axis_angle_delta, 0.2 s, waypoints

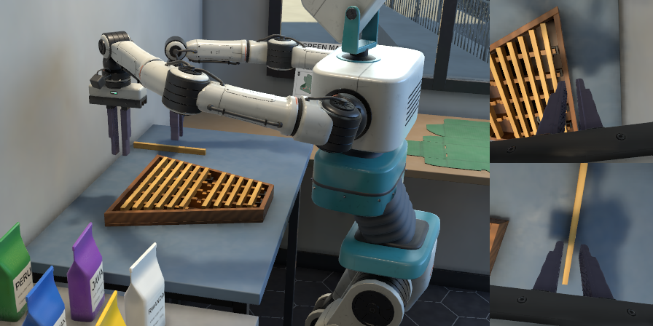R 630 -152 907, 0 0 -100, 20 -98 0, 26. L 590 209 994, 0 0 -100, 98 19 0, 16. Base. Camera -285 1523 1617, 35 -85 -39, -92 -39 2

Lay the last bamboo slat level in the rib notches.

right position: 0.0 0.0 -0.8
left position: 0.0 0.0 0.0; rotation: 0.21 -0.95 0.24 0.1
base: 0.0 0.0 0.0
